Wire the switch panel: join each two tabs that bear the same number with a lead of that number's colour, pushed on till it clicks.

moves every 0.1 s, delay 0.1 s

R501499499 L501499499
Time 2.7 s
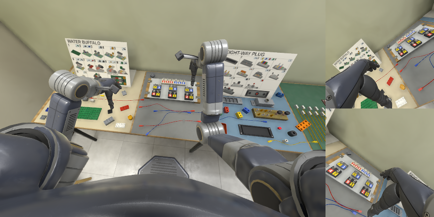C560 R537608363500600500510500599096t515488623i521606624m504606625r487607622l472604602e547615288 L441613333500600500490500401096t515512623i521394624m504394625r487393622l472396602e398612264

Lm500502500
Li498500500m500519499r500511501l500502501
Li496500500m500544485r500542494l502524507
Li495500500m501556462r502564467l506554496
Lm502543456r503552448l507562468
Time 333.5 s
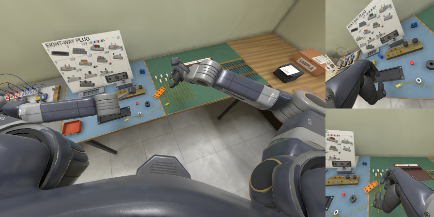C560 R508609353450587505510500599013t517527607i518567607m506543574r490541566l478539559e603576292 L439632324500600500565500424008t518470607i518437607m506457574r490460566l478461560e381569285

L501542499e505518501
L500536499e505515501
L500526499
L500516498
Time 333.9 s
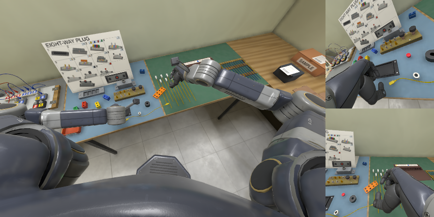C560 R508609353450587505510500599013t517527607i518567607m506543574r490541566l478539559e603576292 L439651324500600500565500424008t518470607i518437607m506457574r490460566l478461560e384579285

L500507498
L500501499
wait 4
L501499500
hold
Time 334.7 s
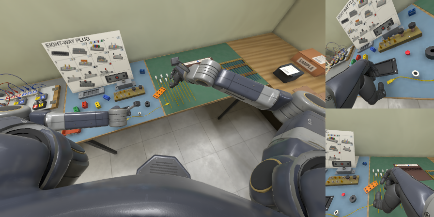C560 R508609353450587505510500599013t517527607i518567607m506543574r490541566l478539559e603576292 L439653324500600500565500424008t518470607i518437607m506457574r490460566l478461560e384580285

hold
hold
L504506503
L508512507500501500500
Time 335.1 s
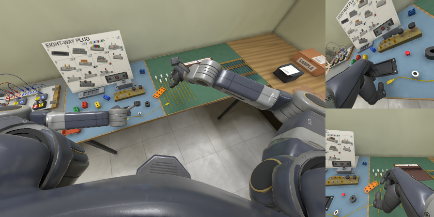C560 R508609353450587505510500599013t517527607i518567607m506543574r490541566l478539559e603576292 L439654324500600500565500424008t518470607i518437607m506457574r490460566l478461560e384580286

L510515509500502500500
L509513508
L506508504501501500500
hold
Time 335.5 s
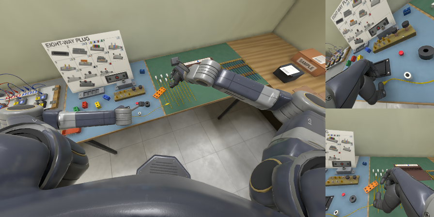C560 R508609353450587505510500599013t517527607i518567607m506543574r490541566l478539559e603576292 L443660328500600500563500423008t518470607i518437607m506457574r490460566l478461560e388585289

hold
hold
L500500499
L500502499
L500504499
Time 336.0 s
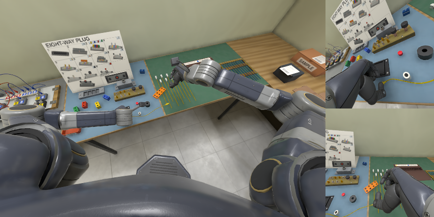C560 R508609353450587505510500599013t517527607i518567607m506543574r490541566l478539559e603576292 L443660328500600501563500422008t518470607i518437607m506457574r490460566l478461560e388585289

L500505499e502500503
L500505499
L500505499
L501505499
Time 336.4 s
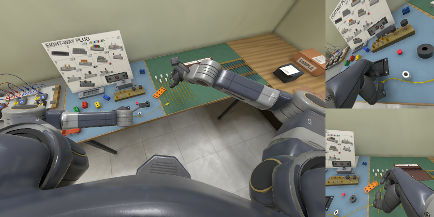C560 R508609353450587505510500599013t517527607i518567607m506543574r490541566l478539559e603576292 L443662328500600501563500423008t518470607i518437607m506457574r490460566l478461560e389585290

L501505499
L500505499
L500505499
L500505499
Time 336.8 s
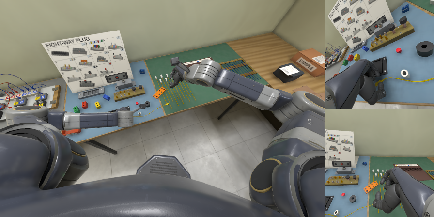C560 R508609353450587505510500599013t517527607i518567607m506543574r490541566l478539559e603576292 L443665328500600500563500422008t518470607i518437607m506457574r490460566l478461560e389587289

L500504499
hold
L501499499i500499502
hold
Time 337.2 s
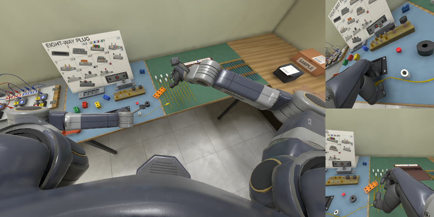C560 R508609353450587505510500599013t517527607i518567607m506543574r490541566l478539559e603576293 L443665328500600501563501423008t518470607i518437606m506457574r490460566l478461560e389587290

hold
Li499499502
hold
L500501499i499498501
L499499498
L499495498
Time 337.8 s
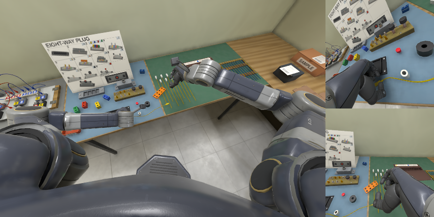C560 R508609353450587505510500599013t517527607i518567607m506543574r490541566l478539559e603576293 L443665328500600501563501422008t518470607i518437608m506457574r490460566l478461560e389587289

L497488497
L496481495i500501499
L495475494
L495470493e490482496
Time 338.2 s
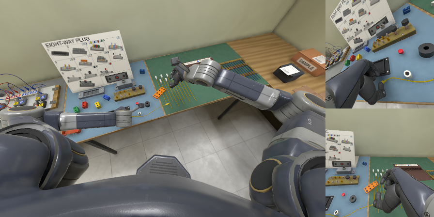C560 R508609353450587505510500599013t517527607i518567607m506543574r490541566l478539559e603576292 L442660327500600501563500423009t518470607i517435609m506457574r490460566l478461560e387584288

L494469493e490481496
L494473494e492484495
L496479495
L498485497
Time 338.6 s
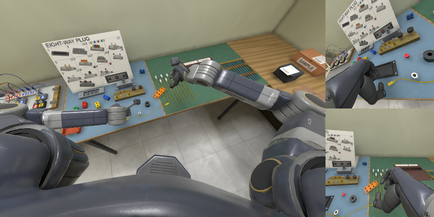C560 R508610353450587505510500599013t517527607i518567607m506543574r490541566l478539559e603576292 L439648324500600501563500422008t518470607i518436608m506457574r490460566l478461560e383577286

L499492498
L499497499
hold
hold
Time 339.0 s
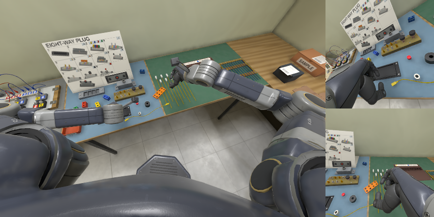C560 R508610353450587505510500599013t517527607i518567607m506543574r490541566l478539559e603577292 L439644324500600501563500423008t518470607i518436608m506457574r490460566l478461560e382575284

hold
hold
hold
L501500499
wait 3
R506499501500499499500t500501499 L500497501500502499500t500503500i500497500
R513499504501497497500t500504498i500497499m500500499r500500499 L500493505500504497500
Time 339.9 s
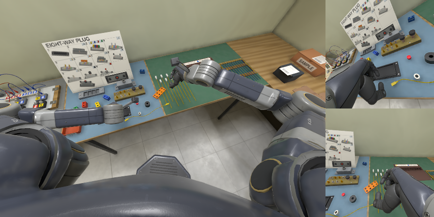C560 R509610353451587505510500600013t517527606i518567607m506543574r490541566l478539559e604576292 L439644324501600500562500422009t518470607i518436608m506457574r490460566l478461560e382575284

R522499508501495496500t500501500i500499500m500501500r500499500 L501489510501506495500
R530499511501494494500t500503499i500497499m500500499r500500499l501500499 L501485514502509494500
R539499514502492492500t501505499i501495499m500500497r500500497l501500497e516483487 L501481518503512492500e488474482
R544499516502491491500t500499500i500500501m500500501r500501500l500500501 L501478521503514491500
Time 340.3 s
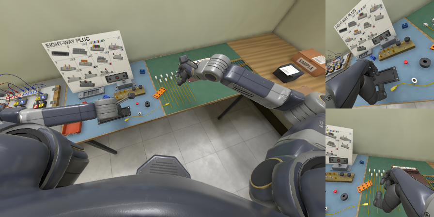C560 R519610357457590502502498600010t517530605i518565607m506544574r490540566l479539559e607573289 L439639329508600501554497416013t518473607i518433608m506457574r490460566l478461560e379570280

R546498517502491490500t500502500i500498500m500500499r500500499l500500501 L501477522503514490500
R546498518502491490500t500498501i500500501m500500502r500500502 L501477522503514490500
R546499518502490490500t500502500i500497499m500500499r500500499l500500499e507490492 L500478522503515490500e496474485
R546499517502490490500t500499501i500501501m500500502r500500501l500500501e505491494 L501478523503515490500e498472490
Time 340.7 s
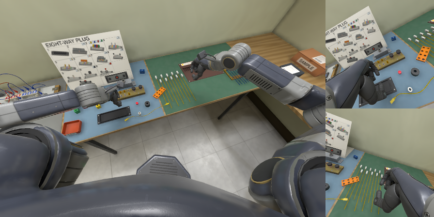C560 R540609365471596500488497599007t518531606i518563607m506543573r490540565l479539559e613567283 L440629339523597502533494406013t518473607i518433608m506457574r490460566l478461560e374558271

R546500517502490490500m500500501e503495496 L501478523504514490500e500473494
R546500517502490490500e501498499 L501478522504514490500e503473499
R545499517502490490500e499498501 L501477522503514490500e504477502
R544499516502491490500 L501477523503514490500
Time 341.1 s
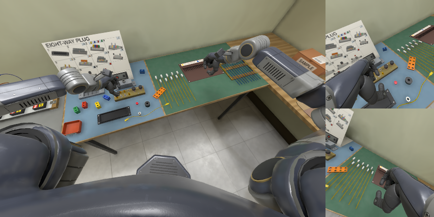C560 R561609373485599499472497596008t517531606i518564608m506543574r490540566l478539560e615564280 L441619350537593500511495401013t518473607i518433608m506457574r490460566l478461560e374545268

R540499515502492491500 L501480521503513491500
R534500512501492492500 L502483517503511492500
R524499508501494494500 L501488511502508494500
R515499504501497496500 L501492506501505496500
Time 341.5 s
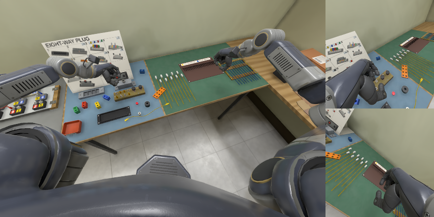C560 R578609379497600499461500592008t517531606i518564608m506543574r490541566l478539560e614565282 L442611358548588496493499400013t518473607i518433608m506457574r490460566l478461560e374549269

R507499501 L501496502
hold
hold
R500500499
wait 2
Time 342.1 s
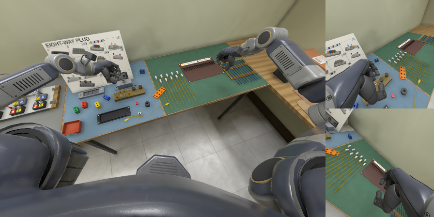C560 R581609380500600500459500591008t517531606i518564608m506543574r490541566l478539560e614564282 L442610360550587495490500400013t518473607i518433608m506457574r490460566l478461560e374554269

L500499499500501500500e500506501
Re499497502 Le499520500
Le501532499
Le502537497
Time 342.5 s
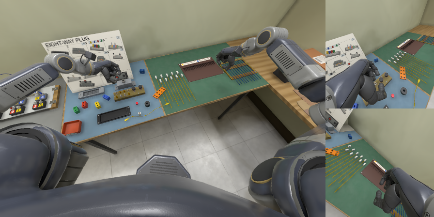C560 R581609380500600500459500591008t517531606i518564608m506543574r490541566l478539560e614564282 L442609360550586494489499401013t518473607i518433608m506457574r490460566l478461560e374557269

Le505536500
Le507537500
Le510538502
Le510531503
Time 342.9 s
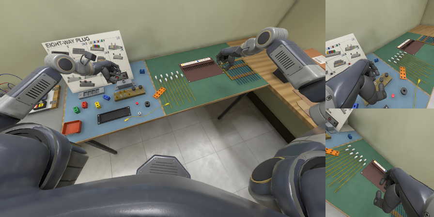C560 R581609380500600500459500591008t517531606i518564608m506543574r490541566l478539560e614564282 L442610360550586494490499401013t518473607i518433608m506457574r490460566l478461560e376573268

hold
hold
hold
B499502500
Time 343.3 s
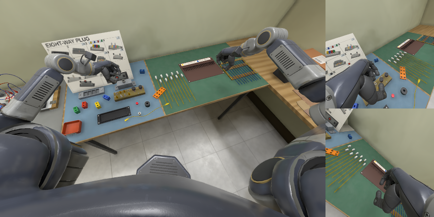C560 R581609380500600500459500591008t517531606i518564608m506543574r490541566l478539560e614564282 L442610360550586494490499401013t518473607i518433608m506457574r490460566l478461560e378581268

B496509500
B491519500
B486530500
B482539500
